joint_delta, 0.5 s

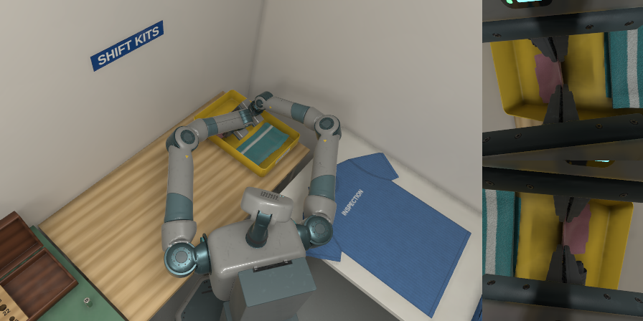R joints 106 30 -120 73 -59 49 87, 797 -159 843, 26 37 -89, 76 49 42, 3. L joints 104 -6 -113 68 85 -73 21, 751 -99 842, 43 12 -89, -72 -55 -42, 3. Torso joints 549. Base. Camera -389 299 2253, 55 -24 -80, -26 -96 11

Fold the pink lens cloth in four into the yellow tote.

R498512490525489490510497 L490498501512495502518497 B500500500
